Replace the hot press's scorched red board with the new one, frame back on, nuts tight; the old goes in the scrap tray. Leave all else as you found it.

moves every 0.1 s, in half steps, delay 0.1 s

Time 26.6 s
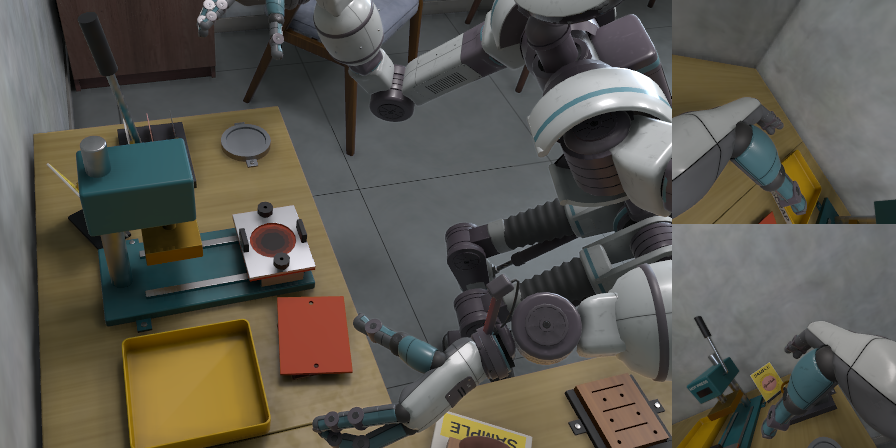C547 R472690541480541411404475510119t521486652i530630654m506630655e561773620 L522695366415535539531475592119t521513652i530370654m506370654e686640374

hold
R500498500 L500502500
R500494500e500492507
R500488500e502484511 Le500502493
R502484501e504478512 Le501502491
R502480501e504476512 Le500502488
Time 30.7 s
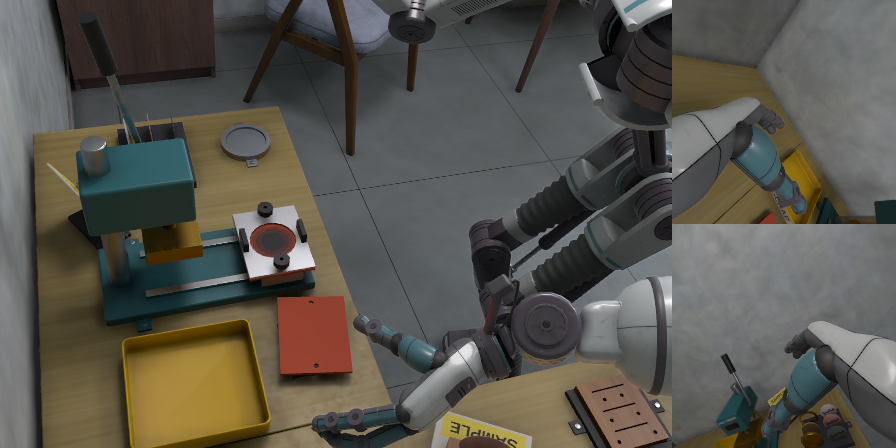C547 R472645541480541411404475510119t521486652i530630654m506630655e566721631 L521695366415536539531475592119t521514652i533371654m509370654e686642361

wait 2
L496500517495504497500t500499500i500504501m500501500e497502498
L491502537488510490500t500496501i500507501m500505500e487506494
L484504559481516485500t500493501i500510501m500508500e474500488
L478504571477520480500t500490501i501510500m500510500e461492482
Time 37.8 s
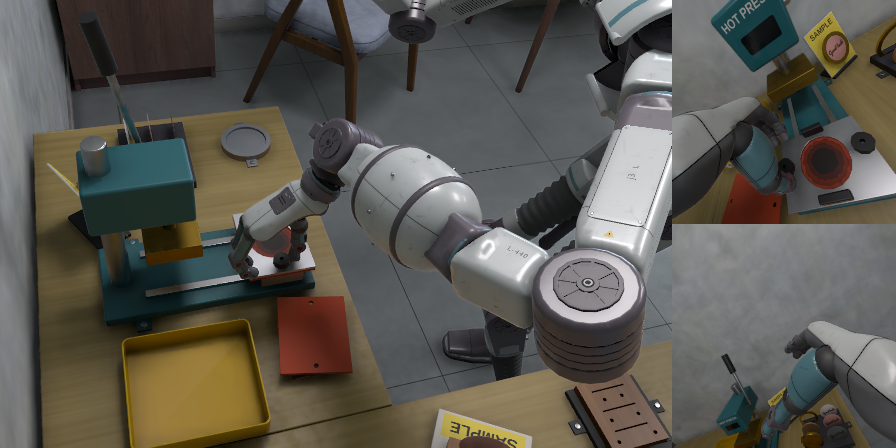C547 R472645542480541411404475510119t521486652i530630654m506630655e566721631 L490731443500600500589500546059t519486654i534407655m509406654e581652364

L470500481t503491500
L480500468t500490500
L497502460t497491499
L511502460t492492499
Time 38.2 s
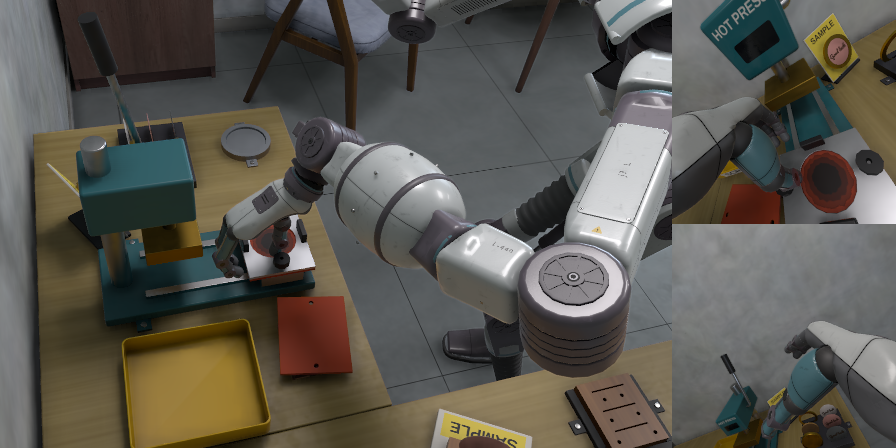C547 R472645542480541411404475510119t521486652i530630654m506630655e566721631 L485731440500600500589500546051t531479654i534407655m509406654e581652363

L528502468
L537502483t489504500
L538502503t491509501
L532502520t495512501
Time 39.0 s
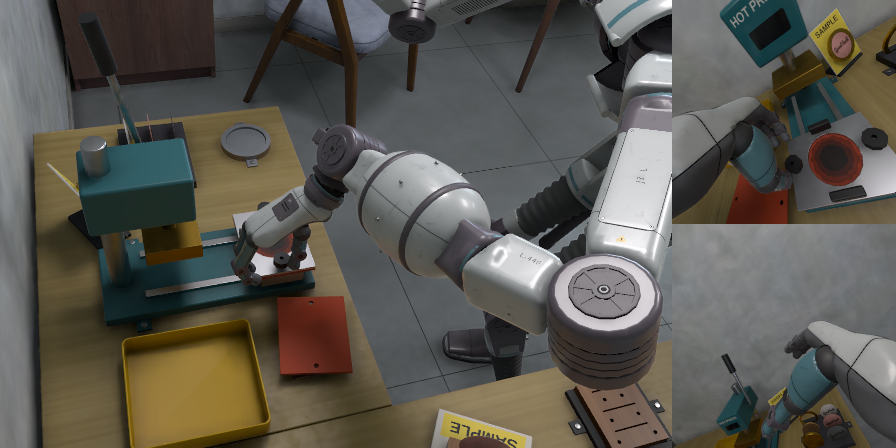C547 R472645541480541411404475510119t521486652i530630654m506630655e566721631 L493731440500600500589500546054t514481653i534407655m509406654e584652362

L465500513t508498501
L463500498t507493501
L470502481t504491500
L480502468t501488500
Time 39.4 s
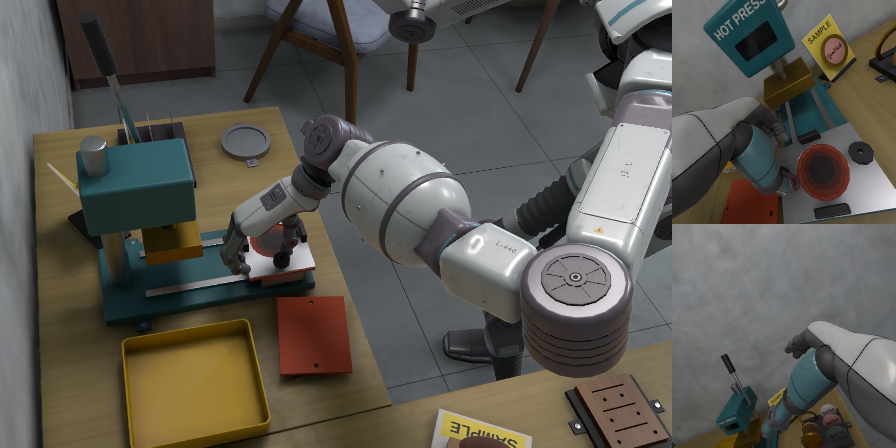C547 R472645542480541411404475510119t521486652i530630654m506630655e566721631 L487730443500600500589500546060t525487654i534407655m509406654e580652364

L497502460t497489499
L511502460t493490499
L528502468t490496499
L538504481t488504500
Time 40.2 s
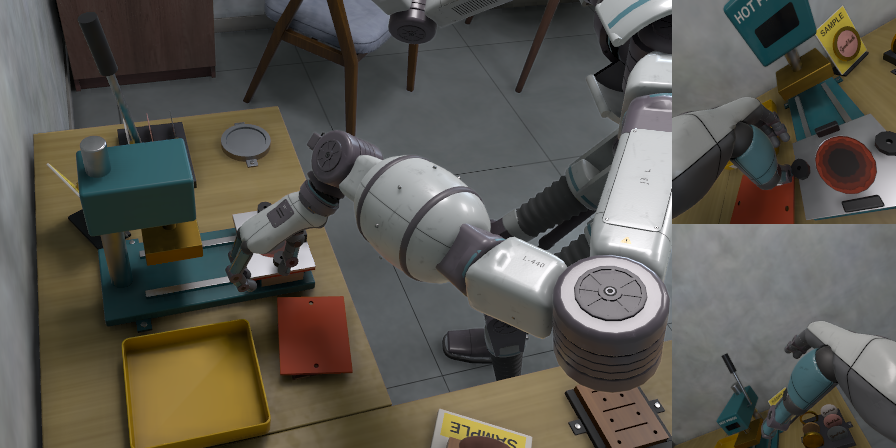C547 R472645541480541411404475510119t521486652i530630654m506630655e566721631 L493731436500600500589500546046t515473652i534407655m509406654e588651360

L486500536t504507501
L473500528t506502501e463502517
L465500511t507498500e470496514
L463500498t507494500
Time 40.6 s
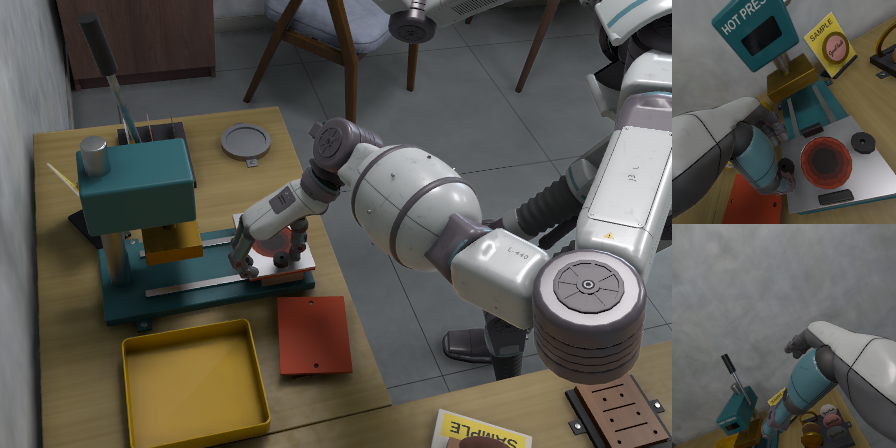C547 R472645542480541411404475510119t521486652i530630654m506630655e566721631 L490731443500600500589500546060t517487653i534407655m509406654e581652364

L470502481t504490500
L480502468t500488500
L494500458t497488499
L510502454t492491499
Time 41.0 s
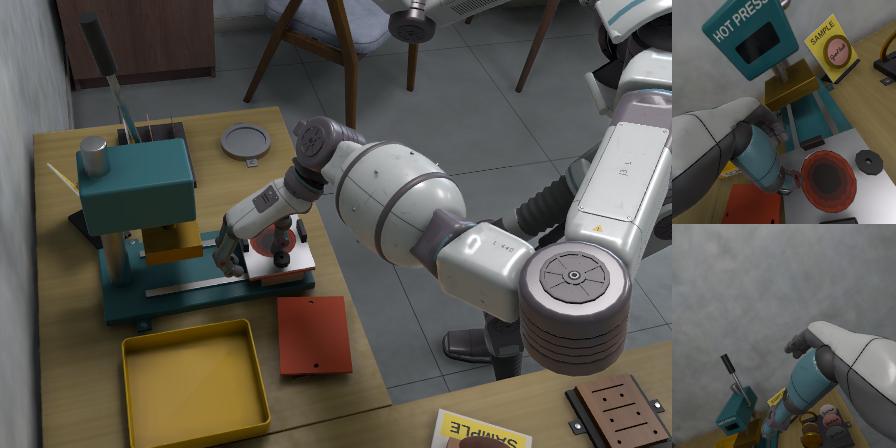C547 R472645542480541411404475510119t521486652i530630654m506630655e566721631 L485730440500600500589500546052t531479654i534407655m509406654e581651363

L530502457
L544504471t489503500
L553502498t493506501
L550500522t497506501
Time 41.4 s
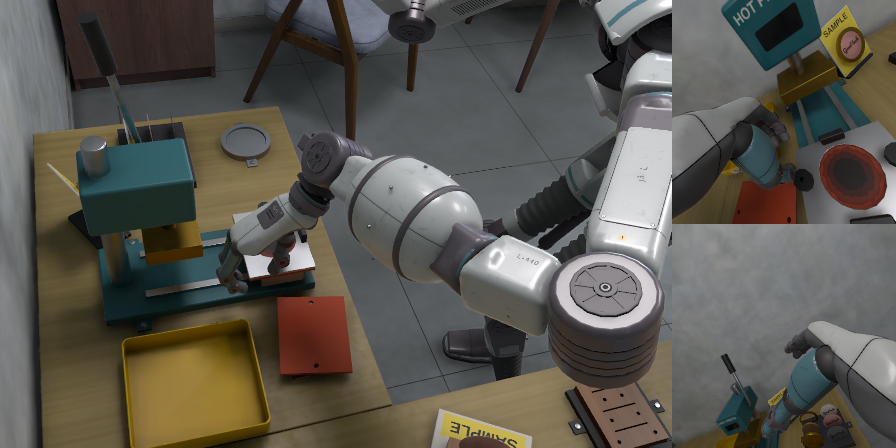C547 R472645541480541411404475510119t521486652i530630654m506630655e566721631 L491731433500600500589500546045t520472652i534407655m509406654e590651359

L534496548t501505501
L517496558t503503500
L505498544
L501500517
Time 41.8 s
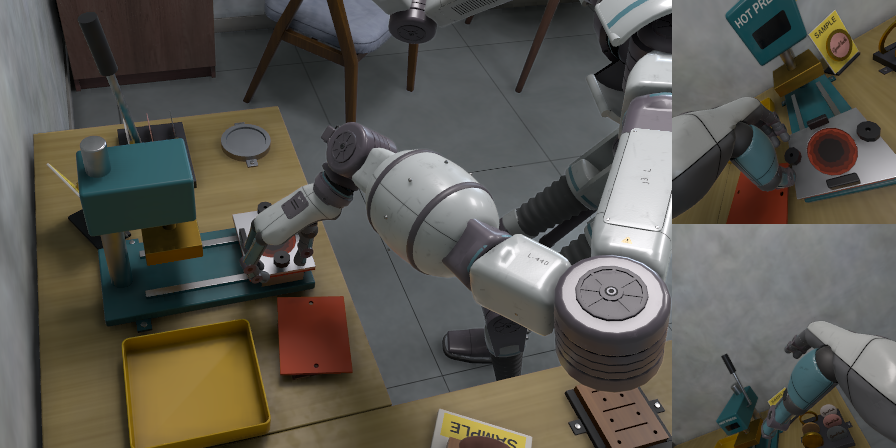C547 R472645542480541411404475510119t521486652i530630654m506630655e566721631 L497730442499600500589501546050t520477653i534407655m509406654e586652361

hold
hold
hold
L500500500501530498500t500497500i500504500m500503500e525482487
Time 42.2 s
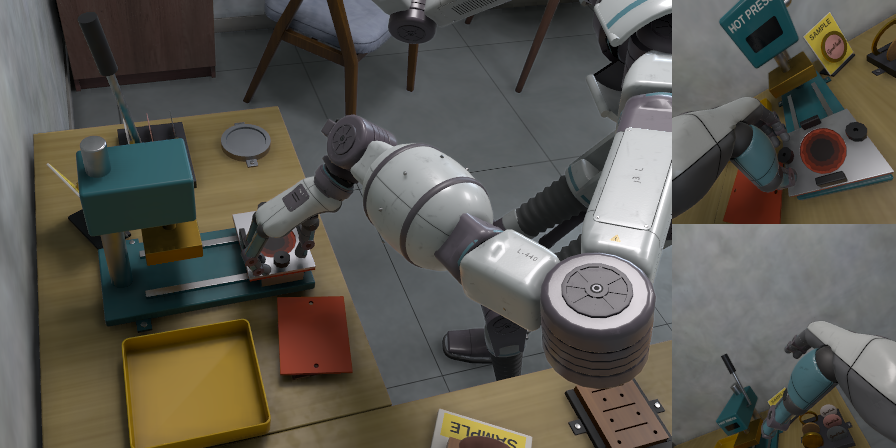C547 R472645541480541411404475510119t521486652i530630654m506630655e566721631 L497730443500600500589500546050t521477653i534407655m509406654e586652361

L500502500501558498500t500495500i500505500m500507500
L501500498502574501500i500505500m500506500
L502500497502570501500t500496500i500505500m500505500
L499498497502546501500t500497500i500505500m500505500
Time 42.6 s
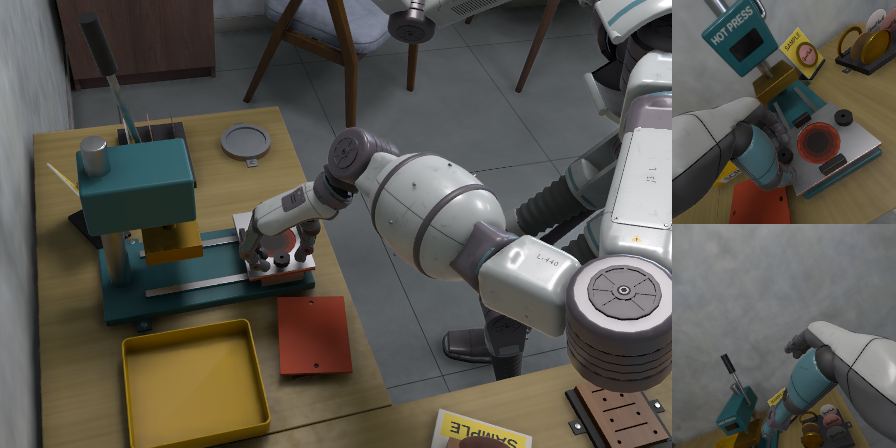C547 R472645541480541411404475510119t521486652i530630654m506630655e566721631 L497730443500600499600500510040t521473653i534412655m509413654e596648357

L498498499502520501500t500497500
Lt500496500
Lt500498500i500502500
Lt501491499i499505499m499504499
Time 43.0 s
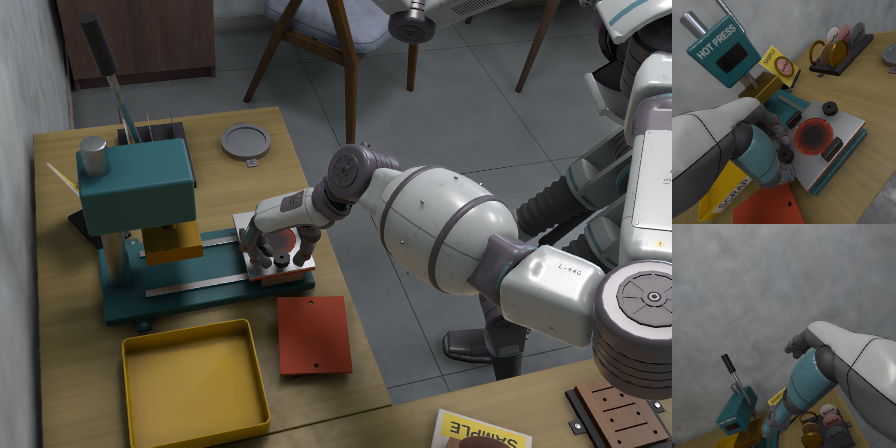C547 R472645542480541411404475510119t521486652i530630654m506630655e566721631 L497730443500600500600500495032t521469653i534416655m509417654e598648356

Lt500498500i500503500m500503500
Lt500496500i500505500m500504500
Lt499503500m500504500
Li501500500m500504500
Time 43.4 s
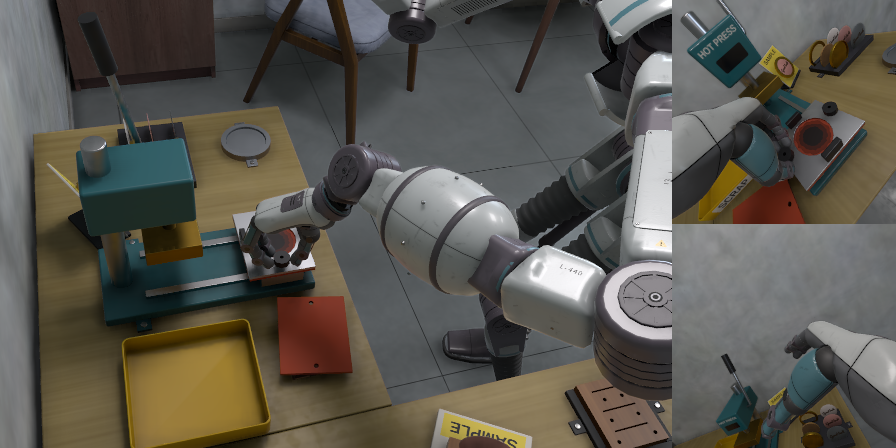C547 R472645541480541411404475510119t521486652i530630654m506630655e566721631 L497730443500600500600500495024t522465653i534421655m509421654e598648356

Li500499500m500504500
Lt500499500i500501500m500499500
Lt501494499i499504499m500501499
Lt501488498i499507498m500504498
Lt501487497i499508498m500506498
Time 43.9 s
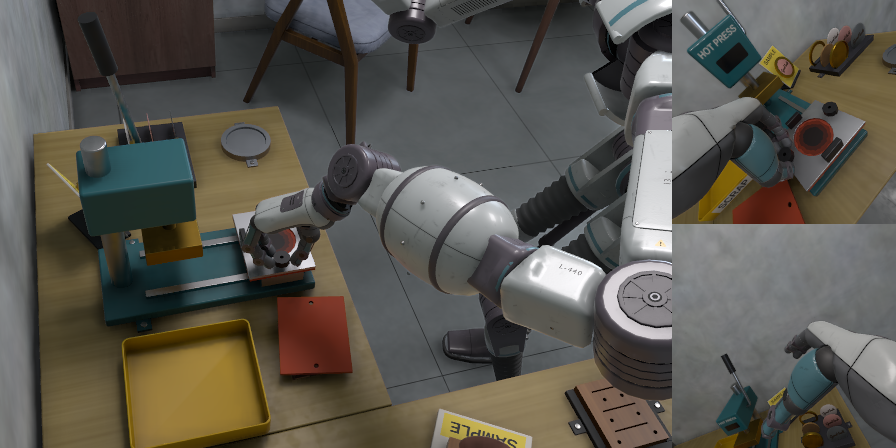C547 R472645541480541411404475510119t521486652i530630654m506630655e566721631 L497730443500600500600500495021t521464653i534422654m509423654e598648356

Lt501491498i499506498m500505498
L500500500500484500500t501493499i499505499m499504499
L502500501500454500500
L502500501500428500500
L499502502498418499500t501492498i499506498e426518531
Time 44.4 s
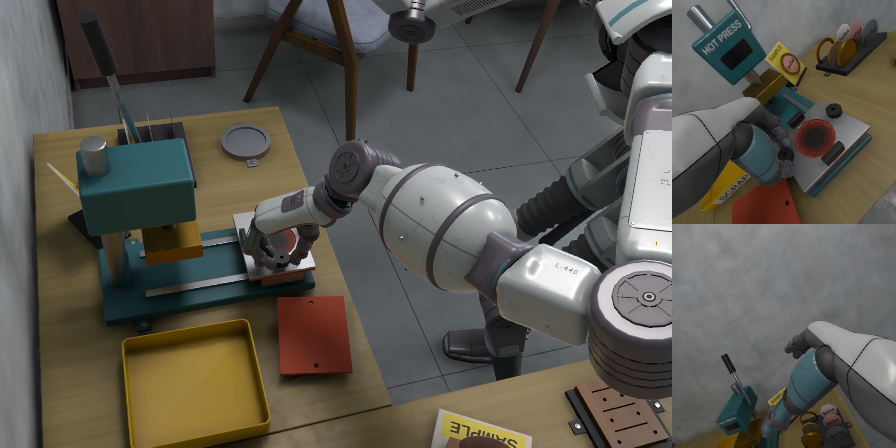C547 R472645541480541411404475510119t521486652i530630654m506630655e566721631 L497730443500600500599500515021t522464653i534422655m509423654e593650358

L499500502498418499500t501491498i499507498m500505498
L499500502498418499500t501489497i499507498
L499500502498418499500t501488497i499507498m500505498
L499498502497418498500t501487497i499508498m500506498e418526550
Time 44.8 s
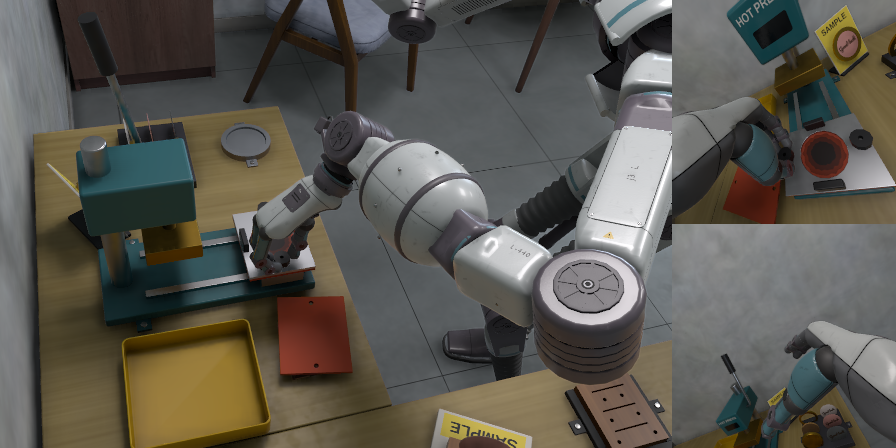C547 R472645541480541411404475510119t521486652i530630654m506630655e566721631 L497730443500600502575499566020t521464653i533423654m509424654e578655365

L499496502496436500500
L498490503496466500500
L499490502
hold
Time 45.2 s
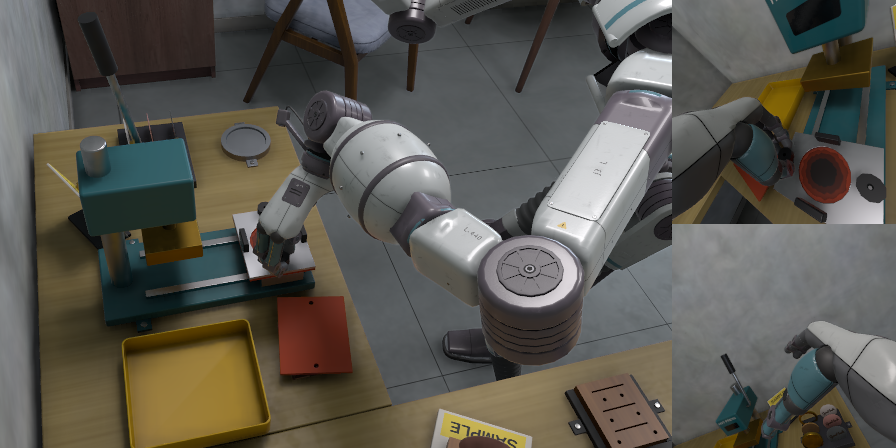C547 R472645541480541411404475510119t521486652i530630654m506630655e566721631 L497729443500600500546500589020t521464653i534423655m509424654e570657371

Lt501489497i499507498m500505498
Lt501491498i499506499m500504499
hold
L500498500
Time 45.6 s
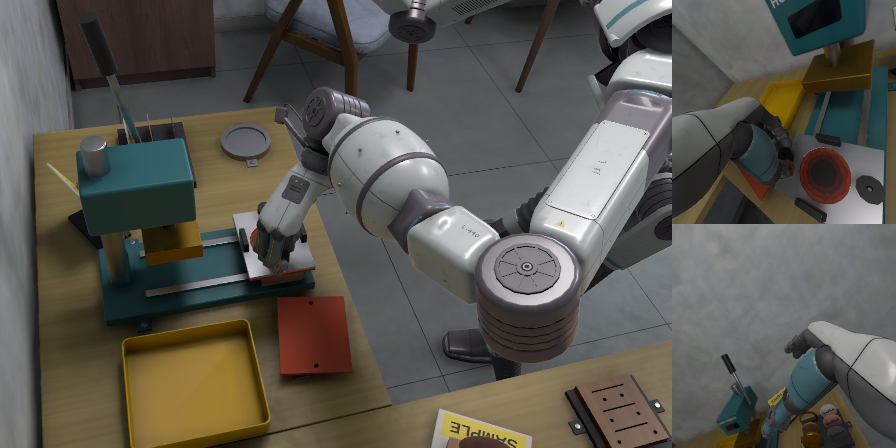C547 R472645541480541411404475510119t521486652i530630654m506630655e566721631 L497728443500600500547500589020t522464653i534423655m509424654e570657371

L500492500t500491498i499506498
L500484500
L500478500
L499478502
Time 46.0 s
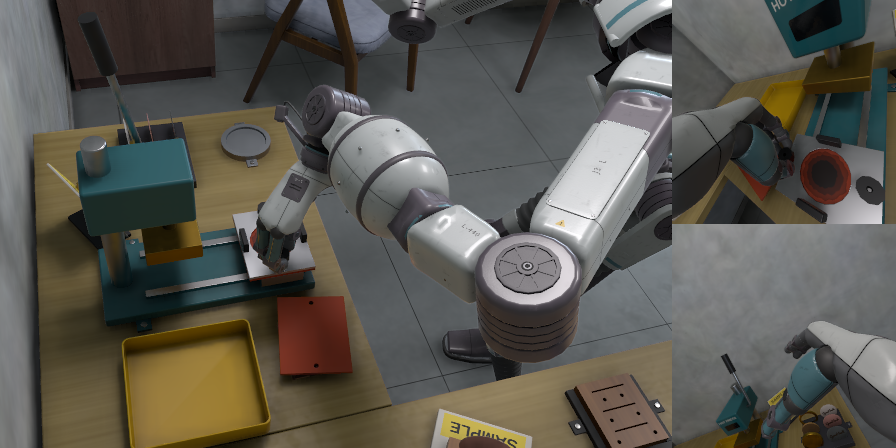C547 R472645541480541411404475510119t521486652i530630654m506630655e566721631 L497726443500600500547500588020t521464653i534423655m509424654e570656371

L492482512500506500500
L483486527501516498500
L470492547500526500500
L460498562500532500500e462494526
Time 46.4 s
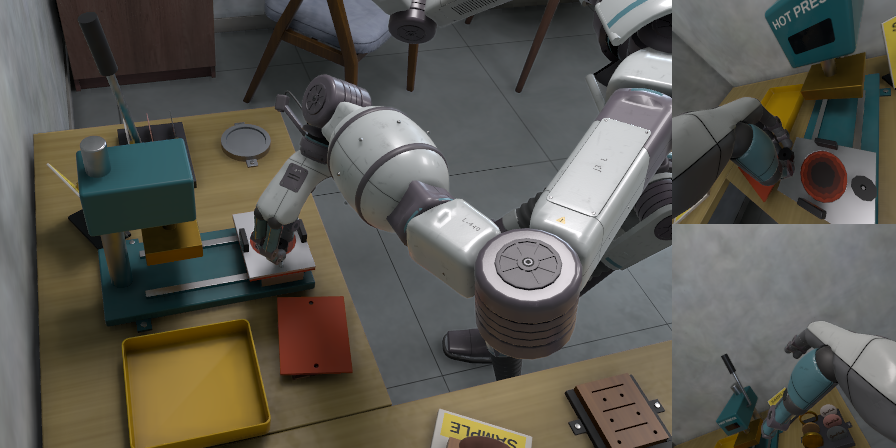C547 R472645541480541411404475510119t521486652i530630654m506630655e566721631 L495723447500600500553500585020t521464653i534423655m509424654e567655373

L458502570500536500500
L455500571500538500500t501489497i499506498
L456500572502540501500t501488497i499507498m500505498
L456500572502540501500t501486497m500506498
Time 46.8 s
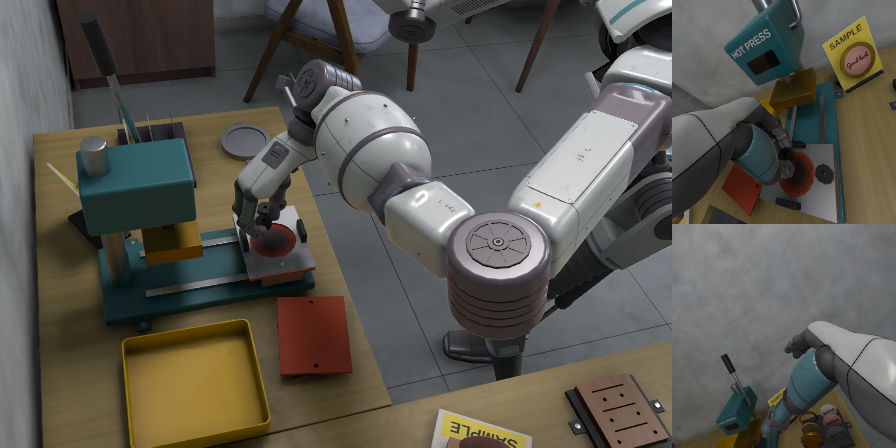C547 R472645542480541411404475510119t521486652i530630654m506630655e566721631 L486723461501600499572500569020t521464653i534423655m509424654e558654379

L456500572502540501500i499508498
L456500572502540501500
L455500571502540501500t501487496
L455500571502538501500
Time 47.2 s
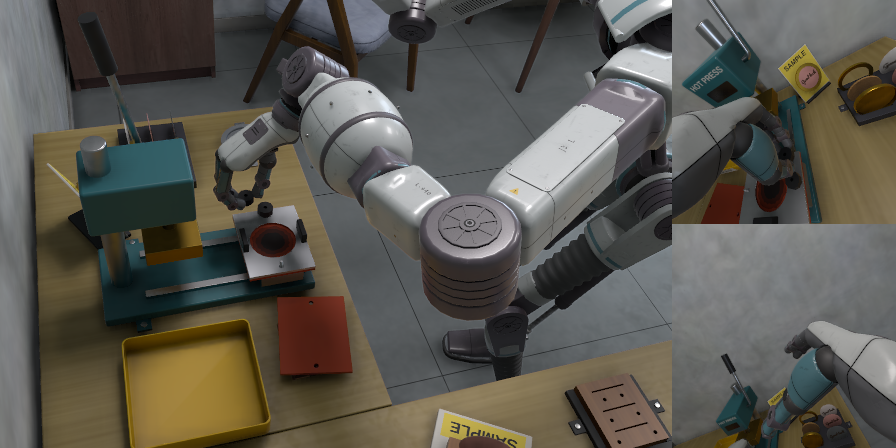C547 R472645541480541411404475510119t521486652i530630654m506630655e566721631 L477723475501600499589500546020t521464653i534423655m509424655e551654385

L455502571502538501500e468494532
L456508572503538502500
L460536562502532501500
L469570552502526501500
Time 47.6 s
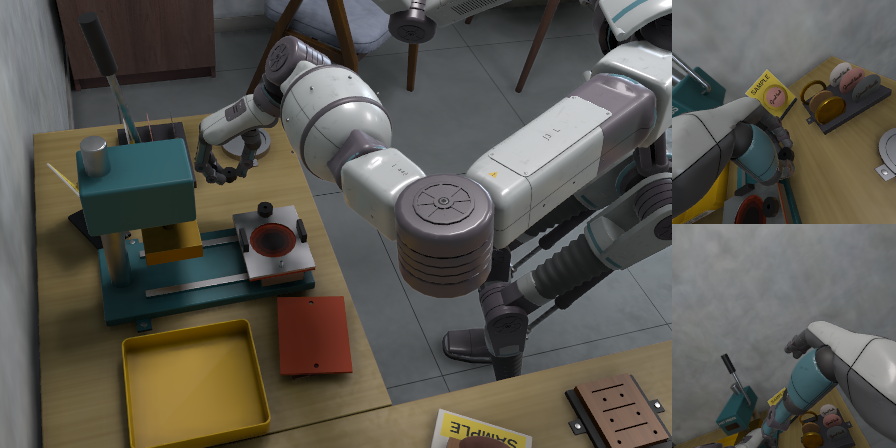C547 R472645541480541411404475510119t521486652i530630654m506630655e566721631 L468724490500600499598500522020t522464653i534423655m509424655e545654393

L480594532
L490594515502506501500
L497578505
L500556500502500501500
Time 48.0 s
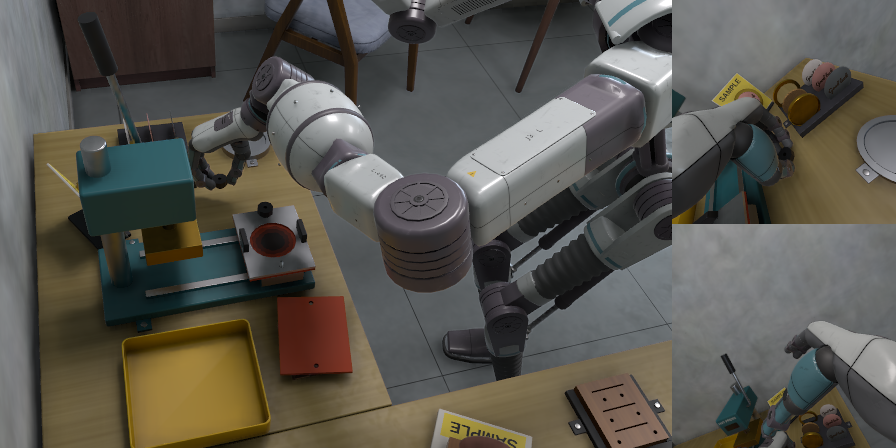C547 R472645541480541411404475510119t521486652i530630654m506630655e566721631 L464741496501600499599499512020t522464653i534423655m509424655e543663398

L500528500
Lt501492498i499506498m499504498
Lt501490498
Lt501489498m500505498
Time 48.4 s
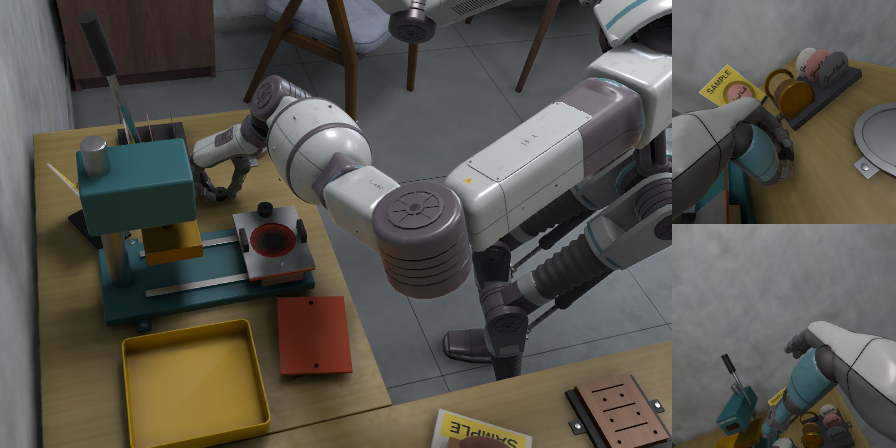C547 R472645541480541411404475510119t521486652i530630654m506630655e566721631 L464746496500600500599500513020t522464653i534424655m509425654e543665398

Lt501487497i498507498m500505498
Lt501493498i499503499m500502499
Lt500500499i501500500m499500500
R500500500 Lt500501500i501500500m500499500
Lt500501500i500499500m500499500
Lt500501500m500499500
Lt500501500i499498500m500498500
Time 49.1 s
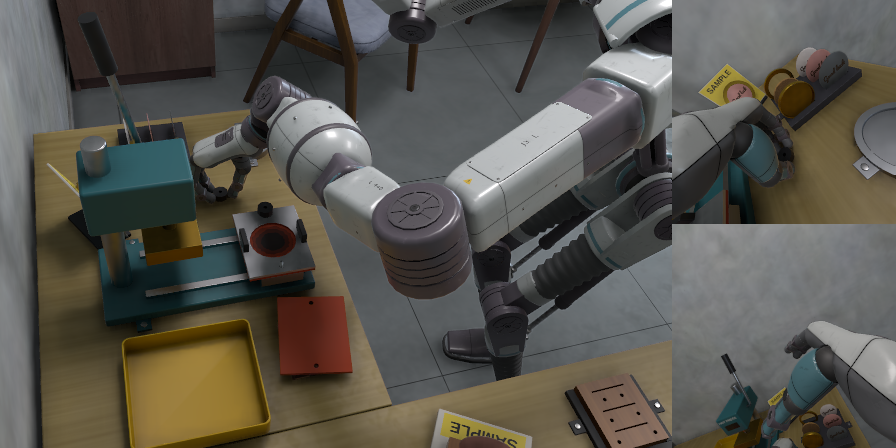C547 R472645541480541411404475510119t521486652i530630654m506630655e566721631 L464746496500600500599500513023t521466653i534422655m509423654e543665398

Lt500503500i500496500m500496500
Li500497500m500497500
Lt500501500i500496500m500496500
Lt500499500i500498500
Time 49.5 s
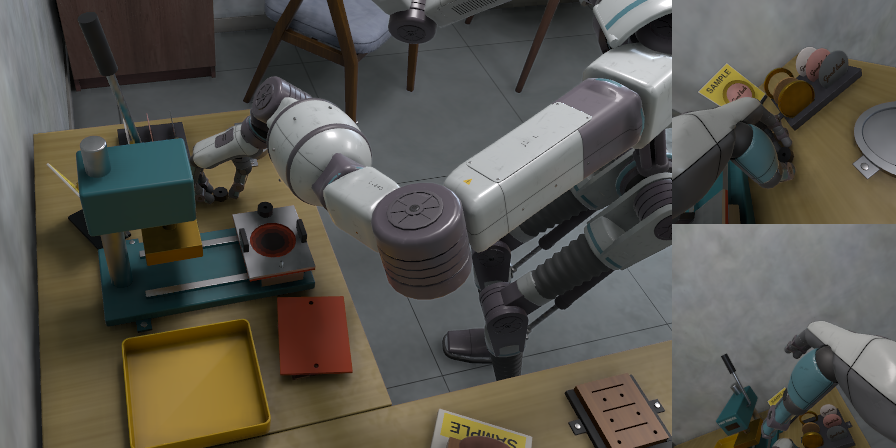C547 R472645541480541411404475510119t521486652i530630654m506630655e566721631 L464746495500600500599500513029t521469653i534419655m509420654e543665398

Lt500498500
hold
hold
L500478500t500504501i500496500m500495501
L500454500t500507501i500493500m500492501
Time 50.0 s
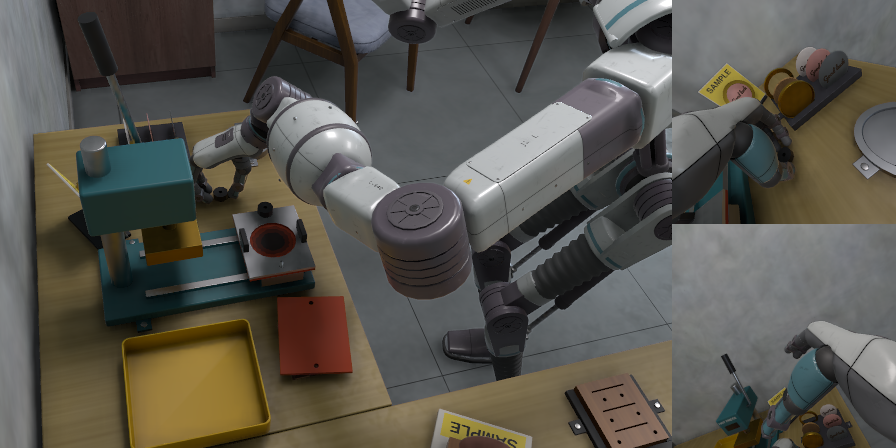C547 R472645541480541411404475510119t521486652i530630654m506630655e566721631 L464746495500600500599500513029t521467653i534417655m509418654e543665398

L500424500t500510500i500490500m500490500
L506412494e501452484
L521412478e516452468
L542428460e534458451
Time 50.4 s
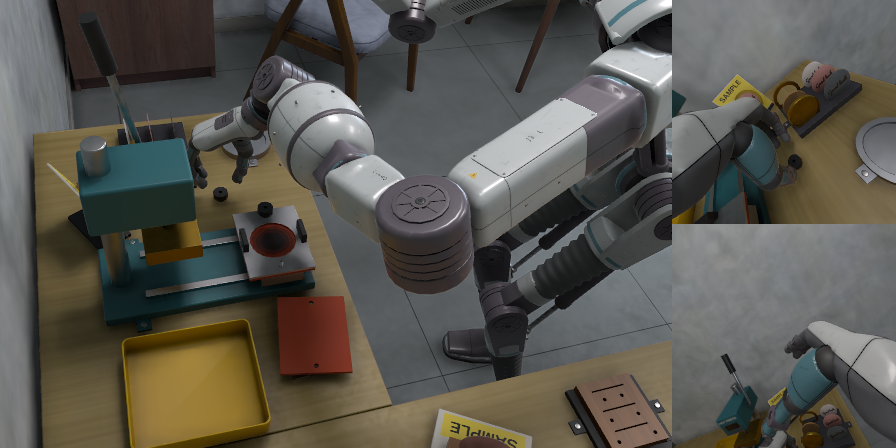C547 R472645542480541411404475510119t521486652i530630654m506630655e566721631 L465731495500600500599500513049t521477653i534407655m509408654e544656394

L561456442e553472436
L570480431
L572498428
L566500433
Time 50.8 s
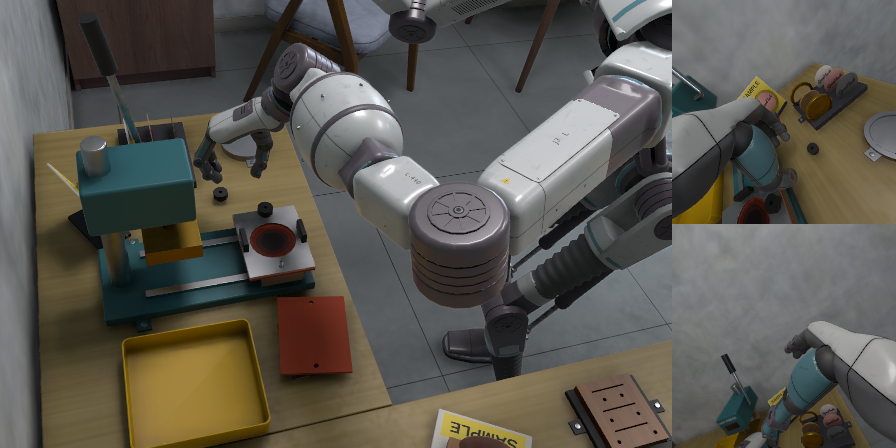C547 R472645541480541411404475510119t521486652i530630654m506630655e566721631 L477723483499600500599501513050t521477653i534407655m509407654e556652380

L555502447
L541500462
L520502480
L507500493
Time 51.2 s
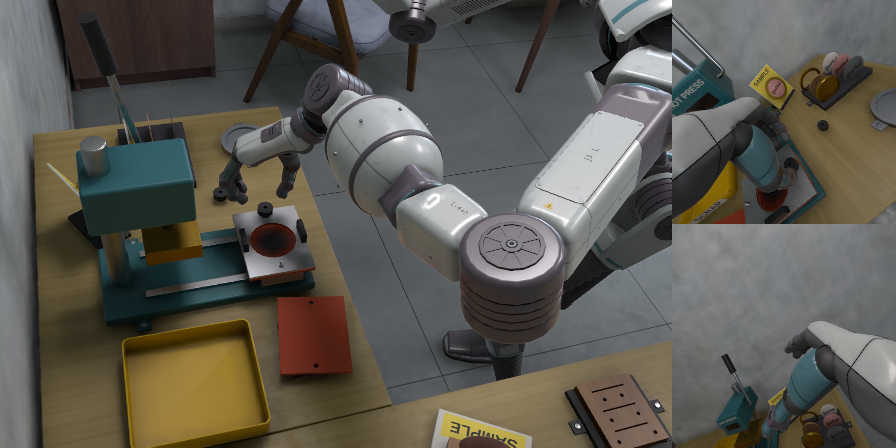C547 R472645541480541411404475510119t521486652i530630654m506630655e566721631 L488723473500600500599500513050t521477653i534407655m509407654e566652373

hold
hold
hold
hold
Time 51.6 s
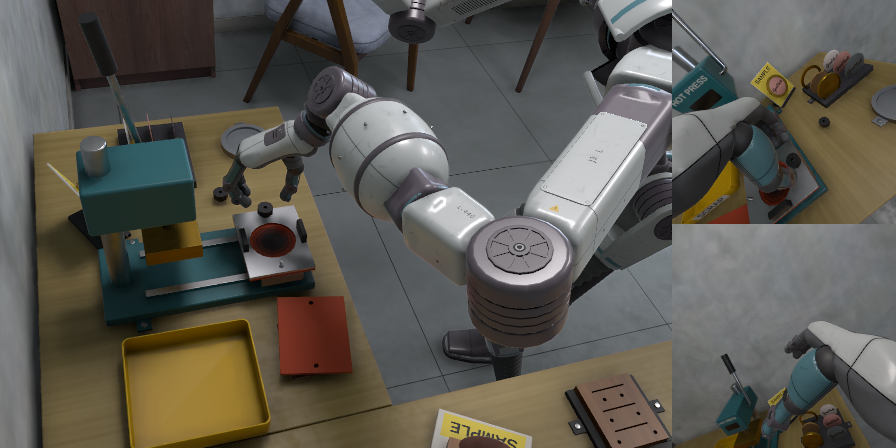C547 R472645541480541411404475510119t521486652i530630654m506630655e566721631 L488723473500600500599500513050t521477653i534407655m509407654e566652373

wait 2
L496518500
L493534500
L494544498
L496538500
